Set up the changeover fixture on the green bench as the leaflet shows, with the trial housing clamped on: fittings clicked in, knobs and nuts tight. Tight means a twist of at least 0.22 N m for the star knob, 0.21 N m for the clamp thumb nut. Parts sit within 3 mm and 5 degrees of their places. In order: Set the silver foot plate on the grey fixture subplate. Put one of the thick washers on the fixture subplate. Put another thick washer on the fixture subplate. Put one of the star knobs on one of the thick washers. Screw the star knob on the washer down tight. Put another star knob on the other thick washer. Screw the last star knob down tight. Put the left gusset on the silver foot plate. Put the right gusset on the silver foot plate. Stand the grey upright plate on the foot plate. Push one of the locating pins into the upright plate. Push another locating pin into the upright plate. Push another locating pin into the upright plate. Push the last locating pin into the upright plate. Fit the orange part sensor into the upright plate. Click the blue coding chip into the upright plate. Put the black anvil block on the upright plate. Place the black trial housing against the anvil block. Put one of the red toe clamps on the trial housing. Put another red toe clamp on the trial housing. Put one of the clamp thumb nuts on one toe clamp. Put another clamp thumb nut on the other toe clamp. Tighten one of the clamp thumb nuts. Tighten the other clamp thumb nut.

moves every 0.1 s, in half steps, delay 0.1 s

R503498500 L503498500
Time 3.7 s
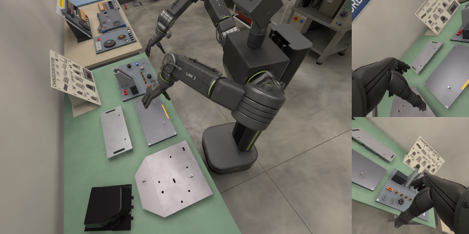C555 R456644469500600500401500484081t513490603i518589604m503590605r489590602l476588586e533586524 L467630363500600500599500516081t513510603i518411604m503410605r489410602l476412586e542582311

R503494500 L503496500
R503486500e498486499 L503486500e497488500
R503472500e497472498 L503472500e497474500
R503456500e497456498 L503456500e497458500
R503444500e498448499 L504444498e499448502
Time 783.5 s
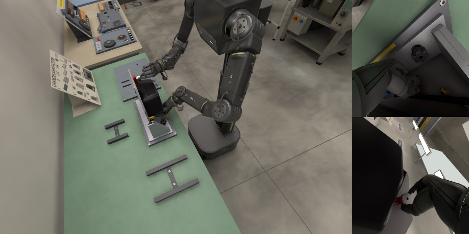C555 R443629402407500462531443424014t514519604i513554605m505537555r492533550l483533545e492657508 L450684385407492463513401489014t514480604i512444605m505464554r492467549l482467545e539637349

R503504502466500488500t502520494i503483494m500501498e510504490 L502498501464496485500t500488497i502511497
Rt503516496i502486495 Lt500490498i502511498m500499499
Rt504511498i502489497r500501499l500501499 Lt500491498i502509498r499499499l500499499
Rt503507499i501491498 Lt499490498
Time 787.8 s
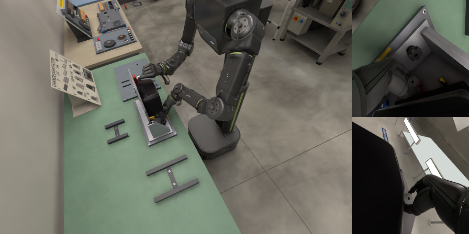C555 R444630402407500462526429435016t512519604i513558605m506537554r492534548l482534543e502661503 L450684385407493463505400508016t514481604i512442605m506463554r492467549l482466543e533638352

R503494502557500526500t501497500i501501500e405466543 L503498502560504526500t500502500i500498500
R504494501577500533500t501496500i501502500 L502500501578506531500t500503500i500497500
R502500501597500539500t500497500 L500498503595510538500
R500506503612500543500t500498500 L500498503606510544500i500499500m500500502r500500502l500500501e583508483
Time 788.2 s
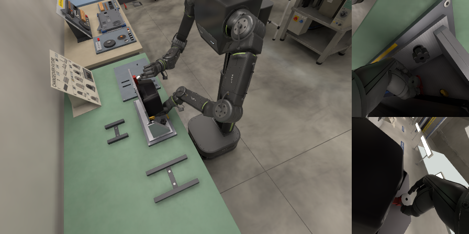C555 R444628401407499463534458416021t513515604i514560605m506537554r492534548l482534543e490656509 L451684385408492461519406473019t514483604i512439605m506464554r492467549l482466543e539637349

R499508504616500543500t500499500m500500501r500500501l500500501 L502496501611512547500m500500505l500500503
R501506506601498537500t500501500i499501500m500500504r500499503l500498502 L506500499593510539500t499500500m500500505r499499504l500501504
R501504506567498523500t500502500m500500505l500499504 L508504499560510523500m500500505
R499500504m500500505r499500505 Lm500500504r500499503
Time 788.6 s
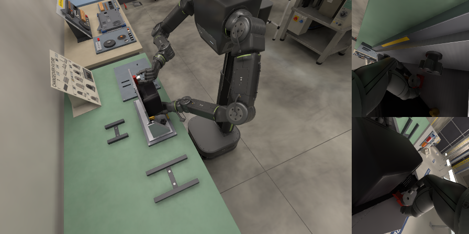C555 R444630402407499463536522409022t513514604i513561605m506536557r492534550l482533545e462635511 L450683385408492461536444426021t513484604i512438605m506464559r492466553l482467547e553641349

Rm500500504l500500502 Lr500500502l500500501
R499498502i500501500m500500503l500500501 Ll500500501
Rr500500502l500500501 Ll500500501
Rt500505500i500496500l500500502 Lt500495500i501505500r500500501l500500502
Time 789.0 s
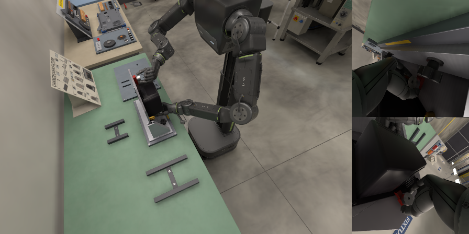C555 R443630402407500462536531412021t513516604i513562605m506536561r491534554l482533548e458630509 L450684385408493463536450421021t513484604i512438605m506464562r492466555l482467548e557643350

Ri500496500
Rt500505500i500496500 Lt500495500
Ri500497500 Lt500497499i500504499
Rt500512497i501489497m500500499r500500498l501500499 Lt501489497i501512497m500500498r500500498l501500498
Rt501520494i502482494m500500497l501500498 Lt502480494i503520493m500500497
R502498501485500494500t502521493i503480493r500500497 L500498503485498494500t502479494i503521493r500500497
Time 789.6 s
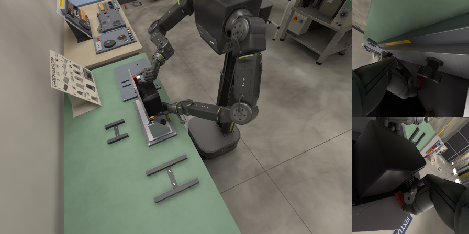C555 R443630402407500462536530412014t513520605i513558605m506536562r492534555l482533549e458630509 L450684385408492463536450421015t513480604i513442605m506464562r492466555l482467550e557643350

R502498501452500481500t502522493i503479493m500500497l501500498 L500498503451494482500t502478493i503521492m500500497l501500498
R502498501417500468500m500500497r500500498l500500498e590594525 L502498501420492468500i503520493m500500497r500500498
R503496502394500459500r500500498 L502500501395492458500i503520493r500500498l500500498
R505498503390500458500i503481494m500500497r500500498l500500498 L503500500390492451500m500500497r500500498l500500498
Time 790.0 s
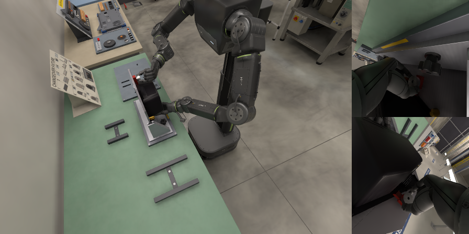C555 R443630401407501463537507408013t513521604i512556605m506536558r492534552l483533547e464637511 L450684385408491462534433434013t515479604i513444605m506464558r492466553l483467547e552640348

R507500505401500464500e706628455 L504500501399492455500e412486516
R505504503417500468500t499521493i503484495m500500497r500500498l500501498e694594437 L504500501415492461500t499479493m500500497r500500498l500500498
R503508502431502473500t498519494i503487496r500500498e619550450 L504498501424492468500
R503506502449500479500t498516495i502490497m500501498r500501498 L502498501445494478500t499481494i503518494m500499499r500500498l500499499
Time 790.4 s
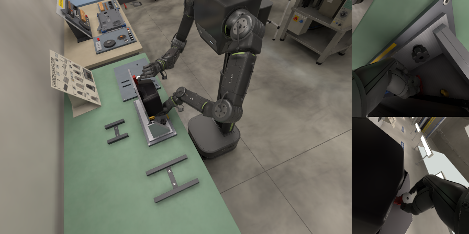C555 R443629402407500462532447422014t515520605i513555605m506536555r492533550l482533545e494658507 L450684385407492463514402485013t515480604i513444605m506464555r492466550l482467545e538637349

Rt500514496i501490497 L500498503468496487500t499483495i503516495m500499499
R503498502t502505499i500494499 L500498503t500492498i501508498
R506498502t503498501i500498500m500499501r500499501 L503498502t501500500i499500500m500501500r500500501l500501500
R505498503517502507500t503497501i500499500e508502499 L505498503517500507500t500501500i500499500m500501501
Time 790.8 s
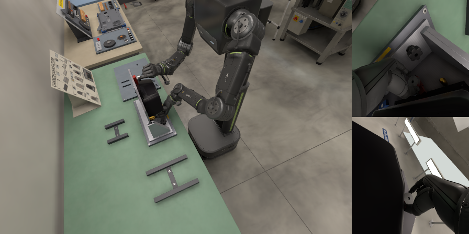C555 R443630402408500462526428436014t510521604i513558605m506537553r492534548l482534544e500660504 L450684385408493463504400509014t514480604i513443605m506463553r492466549l482466544e532637352

R503498502540502516500t502498500i500500499e476492517 L503498502542502517500t499502500i500499500
R503496502560500526500t501498500i500501500e413466539 L503498502562506527500t499502500i500499500
R504494501579498534500t500497500i500502500 L502498501582508533500t500503500i500497500
R502498501597498539500i500502500 L502498501597510539500
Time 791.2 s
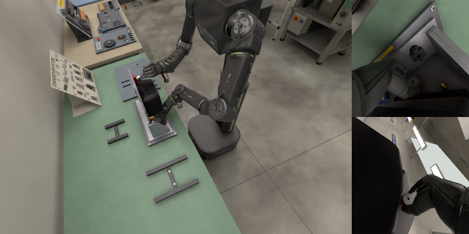C555 R444629402407500463530442424017t513518605i513559605m506536554r492533549l482534544e497659506 L451684385408492462512401491017t514482604i512441605m506464554r492466550l482467544e536637350

R500504503612500543500t500499500i500501500 L502498501608510545500m500500501r500500501l500500501
R499508504618500545500 L502496501611510547500t499500500m500500504r500500502
R501506506601500537500m500500503r500500502l500499502 L504500501594510537500m500500505l500500503
R499504504567498523500i500501500m500500505l501498502 L507504500560510523500m500500505r500500502
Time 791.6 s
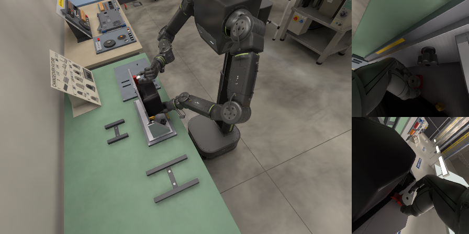C555 R444629401407499463537500407021t513515605i513561605m506536554r492533549l482534544e467640512 L450683385408491461533428439021t514484604i512438605m506464555r492466551l482467545e550639347

Rt500501500m500500505r500501504l500499504 Lm500500505r500500502l501500503
Rm499500505 Li500499500
Rr500501503l500500502 Lr500500502
R502498501500500500500m500501503r500500502l500500501 Ll500500501
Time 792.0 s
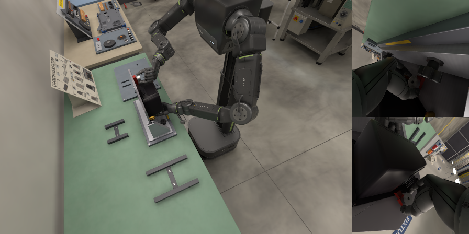C555 R444630402407500462536530412021t513516605i513562605m506536559r492534553l482532547e458631509 L450684385408492462536450421020t513484604i512438605m506464562r492466553l482467548e557643351

R502496501t499506500i499496500r500500502l500500502 Lt499495500i500505500r500500502l500500502
Li500505500
R502498501t500505500i500496500 Lt500495500i500505500
Rt501505499i501496499 L502498501t500498500
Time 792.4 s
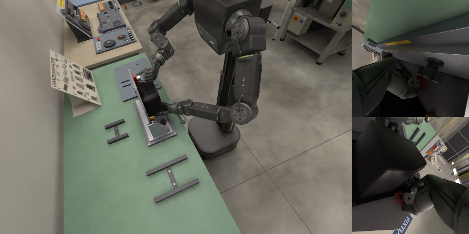C555 R443630402407500462536531412016t512519605i512559605m506537562r492534555l482532550e458630509 L450684385408492463536450421017t512482605i512441605m506464562r492466555l482468550e558643351

Rt501513496i502488497m500500498r500500498l501501498 Lt501490498i501509498m500500499r500500499l500499499
Rt502521493i503480494m500500497 Lt502482495i503517495m500500497r500500497l500500498
R502498501483500493500t502522492i503480493r500500497e510510507 L499498502485498494500t502478493i503520493
R502498501451500480500t502522493i502479493m500500497l500500498 L499496502452494481500t502477493i503521493m500500497l501500498
R502498501418500467500r500500498 L500498503420492468500m500500497r500500498l501499498
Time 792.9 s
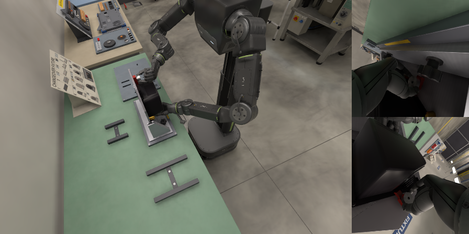C555 R443630402407500462536525410013t512522604i514557605m506537559r492534553l482533548e459631509 L450684385408492462536446424013t513479604i513444605m506464559r492466553l482467548e557643350

R504498501396500460500i502480493m500500497r500500498l500500498 L502500501395492458500r500500498
R505496503390500458500i503481494r500500498l500500498 L504502501389492453500t498479493m500500497r500500498l500500498e401474501
R507498505399500463500t500521494i503484495m500500497r500500498e709630455 L504500501398492454500t497481494i503518494r500500498l500500498
R504504505413500467500t498519494i502487496r500500498l500501498e687594441 L503500500409492460500t496483495i503515495m500500497r500500498
